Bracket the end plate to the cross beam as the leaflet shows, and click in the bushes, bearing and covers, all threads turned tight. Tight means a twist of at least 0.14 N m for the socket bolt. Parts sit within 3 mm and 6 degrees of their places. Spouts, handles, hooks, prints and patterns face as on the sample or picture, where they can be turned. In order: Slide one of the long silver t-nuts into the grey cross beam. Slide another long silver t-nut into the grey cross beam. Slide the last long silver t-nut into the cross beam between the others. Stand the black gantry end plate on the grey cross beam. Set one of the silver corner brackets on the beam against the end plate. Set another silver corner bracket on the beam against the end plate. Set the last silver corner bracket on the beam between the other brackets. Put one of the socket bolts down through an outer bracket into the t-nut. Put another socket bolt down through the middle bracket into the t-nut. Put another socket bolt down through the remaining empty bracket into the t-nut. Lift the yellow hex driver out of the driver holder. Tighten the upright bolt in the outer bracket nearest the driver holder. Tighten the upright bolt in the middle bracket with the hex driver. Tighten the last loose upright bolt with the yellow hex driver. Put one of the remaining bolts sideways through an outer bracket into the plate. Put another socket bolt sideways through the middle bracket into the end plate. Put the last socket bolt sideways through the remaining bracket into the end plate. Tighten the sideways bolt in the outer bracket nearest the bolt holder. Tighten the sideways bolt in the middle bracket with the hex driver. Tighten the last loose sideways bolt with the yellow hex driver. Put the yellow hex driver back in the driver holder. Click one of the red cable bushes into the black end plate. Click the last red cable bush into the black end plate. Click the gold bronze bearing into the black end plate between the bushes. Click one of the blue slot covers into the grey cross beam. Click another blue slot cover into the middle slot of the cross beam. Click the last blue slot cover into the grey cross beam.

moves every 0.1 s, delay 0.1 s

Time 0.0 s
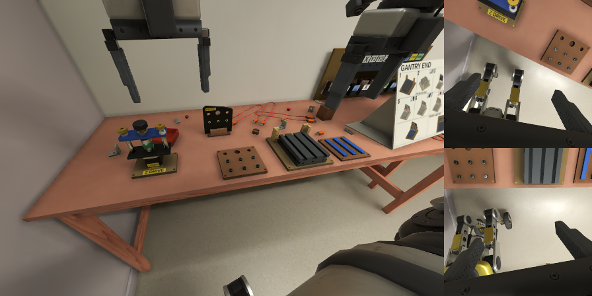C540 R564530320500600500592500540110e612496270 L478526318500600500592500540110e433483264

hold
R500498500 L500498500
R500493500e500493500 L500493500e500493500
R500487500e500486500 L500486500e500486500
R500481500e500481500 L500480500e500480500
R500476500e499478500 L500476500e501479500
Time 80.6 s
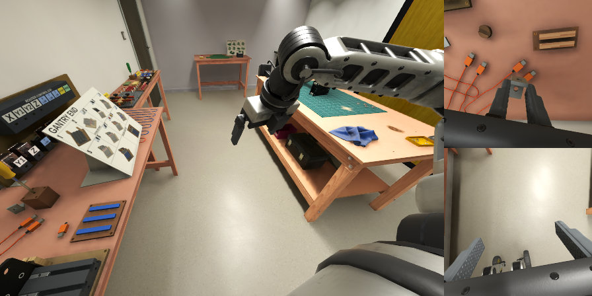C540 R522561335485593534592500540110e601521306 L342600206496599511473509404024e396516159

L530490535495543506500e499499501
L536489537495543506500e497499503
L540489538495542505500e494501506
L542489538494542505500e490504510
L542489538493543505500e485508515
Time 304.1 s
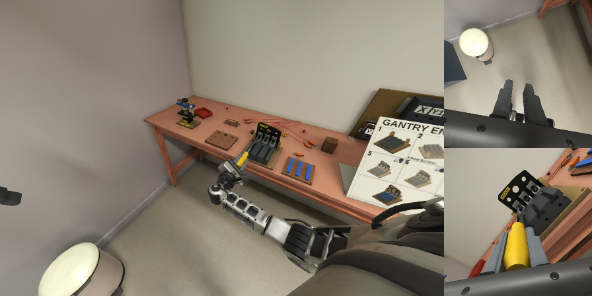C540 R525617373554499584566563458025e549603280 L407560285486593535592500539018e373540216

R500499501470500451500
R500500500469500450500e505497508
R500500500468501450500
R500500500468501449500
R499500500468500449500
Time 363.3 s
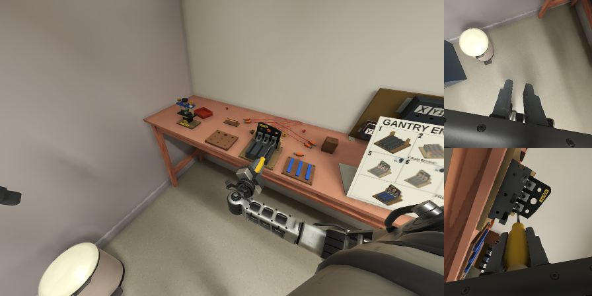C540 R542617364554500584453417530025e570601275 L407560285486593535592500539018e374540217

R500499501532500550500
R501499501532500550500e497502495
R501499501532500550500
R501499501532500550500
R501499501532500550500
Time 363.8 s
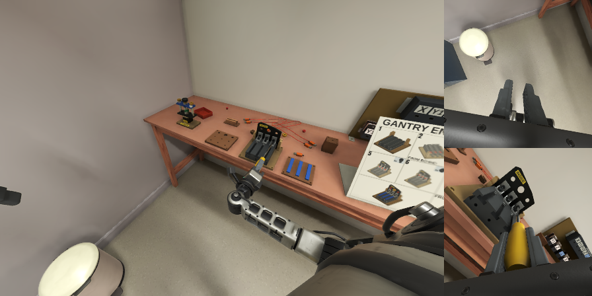C540 R542616364554500584541413474025e567603271 L407560285486593535592500539018e374540217

R501500501532500550500
R501500501532500550500
R501500500532500550500
R502500500532500550500
R501500500532500551500e498501497
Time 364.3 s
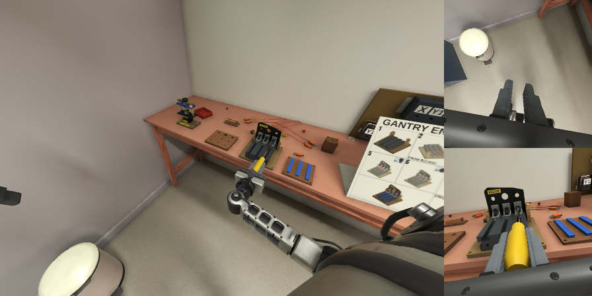C540 R542616364554499584584503446025e563605267 L407560285486593535592500539018e374540217

R501500500530500547500
R500500499519500530500
R498500497
R497500495
R496500495498500496500
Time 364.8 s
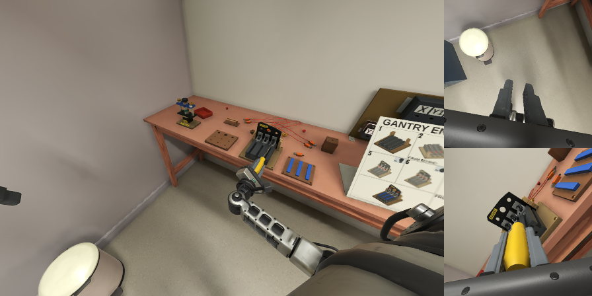C540 R542616363554500584560571462025e562605265 L407560285486593535592500539018e373540216

R498500497487500479500
R499500499475500461500
R500499500470500451500
R499499501469500450500
R499500501469501450500
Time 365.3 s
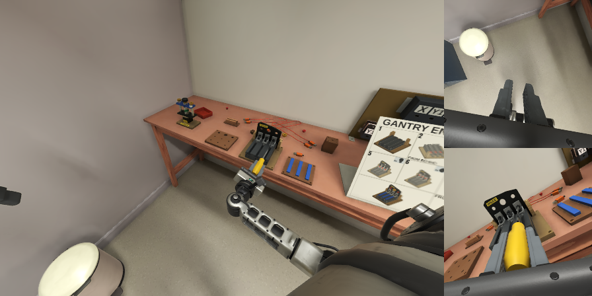C540 R541616362554499584582522448025e563605266 L407560285486593535592500539018e374540216

R500500500469501449500e506497508
R500500500468500449500
R500501501468500450500
R500500500468500450500
R500500500468500449500
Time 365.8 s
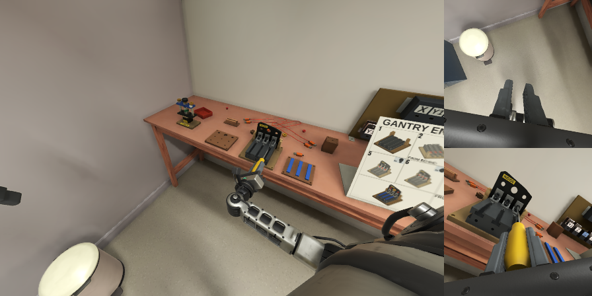C540 R541616362553499585554423465025e566604269 L407560285486593535592500539018e373540216

R499500500469500449500
R500501500469500449500e506496511
R500501500469500449500
R501500500469500449500
R500500500468501449500
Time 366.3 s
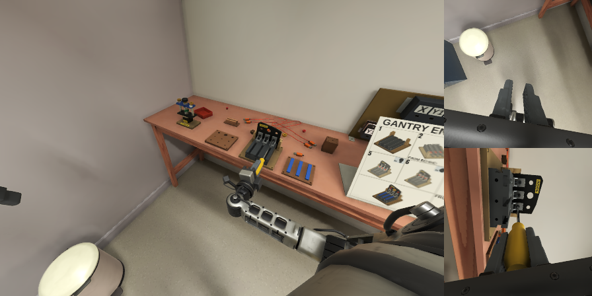C540 R541617362553500585466408521025e569602273 L407560285486593535592500539018e374540216

R500500500468501449500
R500500500468500449500
R501500500469500450500
R501500500469500450500e506493513
R501500500468500449500
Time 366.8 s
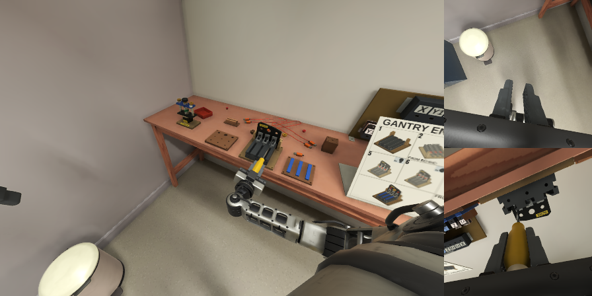C540 R541617362554500584416494554025e571600278 L407560285486593535592500539018e373540216

R501500500468500449500
R500500499468500450500
R500499500469500450500
R500499500471500453500
R501500501481500470500
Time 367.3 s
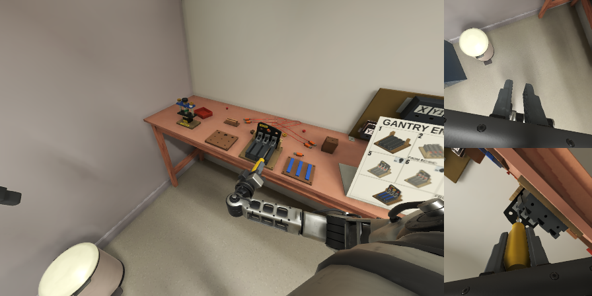C540 R541617362554500584457586527025e574596285 L407560285486593535592500539018e374540216

R502499503493500488500
R503500505
R503500505
hold
R501500501
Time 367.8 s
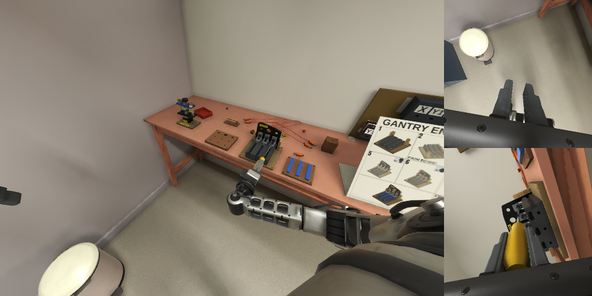C540 R542617364554500584483598511025e575595287 L407560285486593535592500539018e373540216

hold
hold
R500500501513500521500
R500500501526500542500
R500500501531500550500
R500500502531500550500
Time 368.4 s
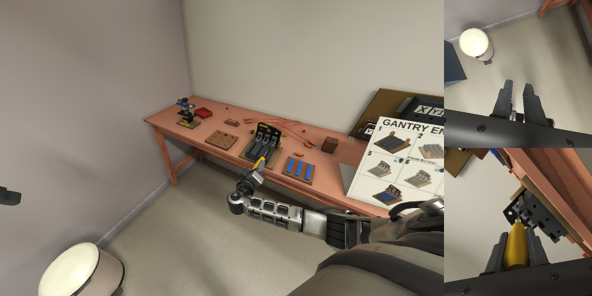C540 R543617364554500584448578533025e574596285 L407560285486593535592500539018e374540217

R500500502532500551500
R500500502532500551500
R500500502532499551500
R500500501532499550500e497504492
R500500502532499551500
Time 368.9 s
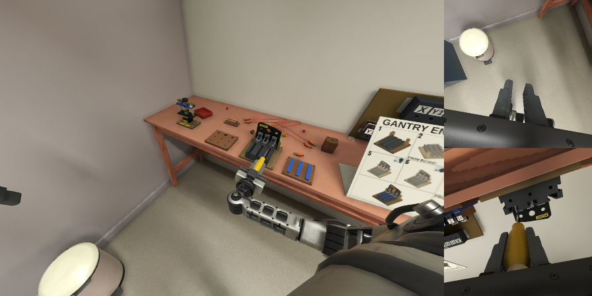C540 R542617364554500584417480553025e571600279 L407560285486593535592500539018e374540217

R500499502532500551500
R500499502532500551500
R500499502532499550500
R501499501532499550500
R500499501532499551500
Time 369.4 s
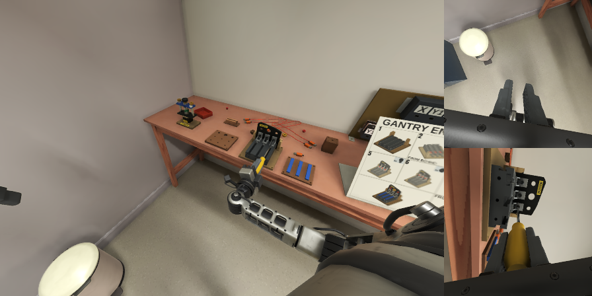C540 R542617364554500584477404514025e568602274 L407560285486593535592500539018e374540217

R500499501532500551500e496502495
R500499501532500551500
R501499501532500551500
R501499501532500550500
R501500501532500550500
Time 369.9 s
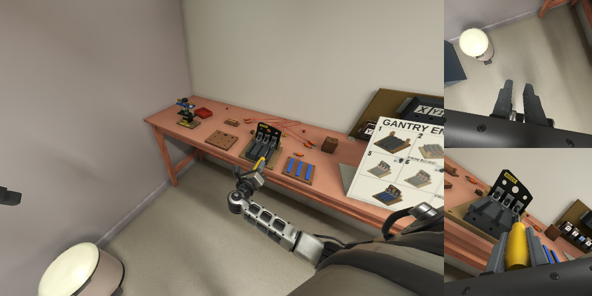C540 R542616364554500584563433460025e565604270 L407560285486593535592500539018e374540217

R501500501532500551500
R501500501532500551500
R501500501532500551500
R501500501532500551500e498501497
R501500500530500547500
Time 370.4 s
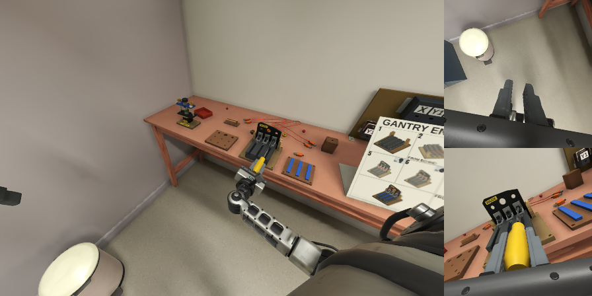C540 R543616364554499584578536450025e562605266 L407560285486593535592500539018e374540217

R500500499519500530500
R499500497
R497500495
R496500494498500496500
R498500497487500479500
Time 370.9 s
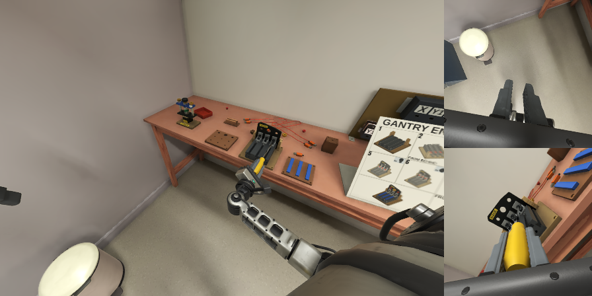C540 R542616363554499584559571462025e561606264 L407560285486593535592500539018e373540216

R499500499476500461500
R499500501470500452500
R499500501468500450500
R500499500468500449500e507497507
R500499500469500449500
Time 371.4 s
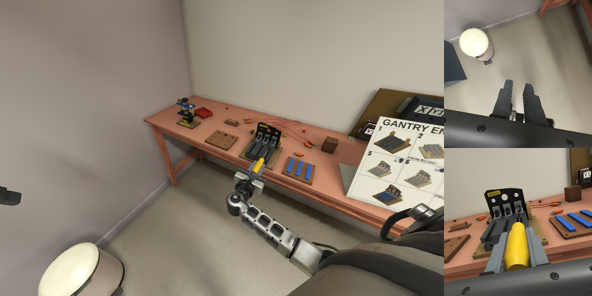C540 R541616362554499584584490446025e562605266 L407560285486593535592500539018e374540216

R500500501469500449500
R499501501469501449500
R500500500468501450500
R500500500468500450500
R500500500469500449500e508496509
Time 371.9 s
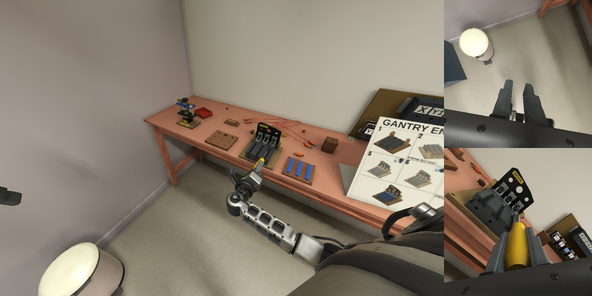C540 R541616362554500584531407480025e565604269 L407560285486593535592500539018e374540216

R500501500469500449500
R500501500468500449500
R500500500468500449500
R501500500469500449500
R500500500469500449500
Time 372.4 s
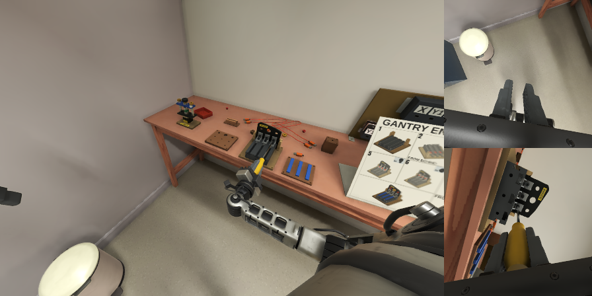C540 R541617362553500585443426535025e569602273 L407560285486593535592500539018e373540216

R500500500469501449500e506495512
R500500500469501450500
R501500500468500450500
R501500499468500449500
R501499500469500449500
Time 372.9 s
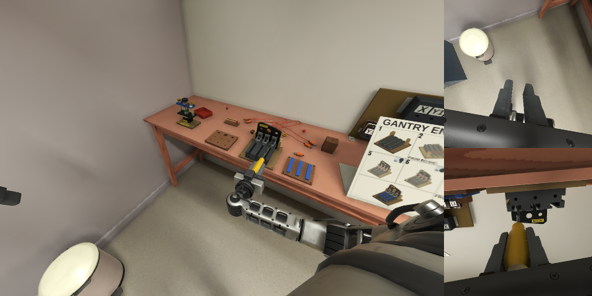C540 R541617362553500585418526552025e572600279 L407560285486593535592500539018e374540216

R500500500468500449500
R500500500468500449500
R500499500471500453500
R502499502482501470500
R502500503493500489500
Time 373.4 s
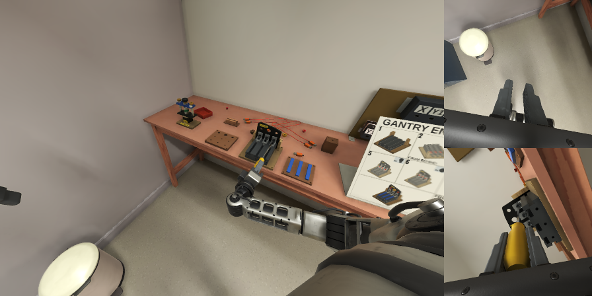C540 R542616362554500584478596515025e574597284 L407560285486593535592500539018e373540216

R502501504
R503500505500500500500
hold
hold
R501500501513500521500
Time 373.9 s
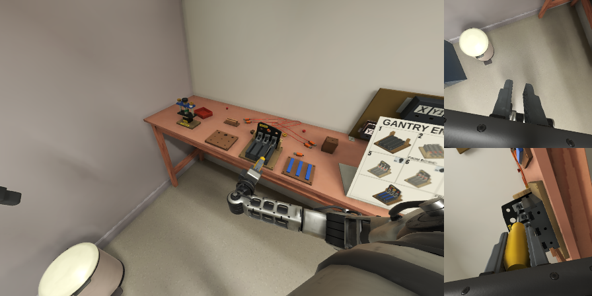C540 R543617364554500584482598512025e574596285 L407560285486593535592500539018e374540217

R501500501526500542500
R500500501531499551500
R500500502532500551500
R500500502532500551500
R500500502532499551500e497504492
